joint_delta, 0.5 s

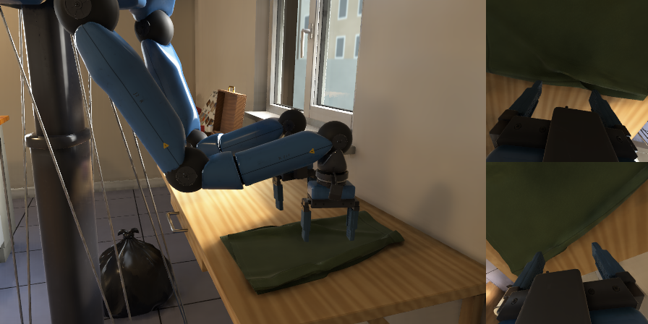R joints -8 24 85 1 -108 -89, 574 -144 891, 2 1 -100, 99 12 2, 94. L joints -20 15 98 -2 -108 -47, 515 67 890, 10 0 -100, -91 -41 -9, 94. Torso joints 696. Base. Camera 426 -964 1264, -6 97 -25, 100 7 2

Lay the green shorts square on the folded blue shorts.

R467518391496580389500 L478531374517548517500 B500500500
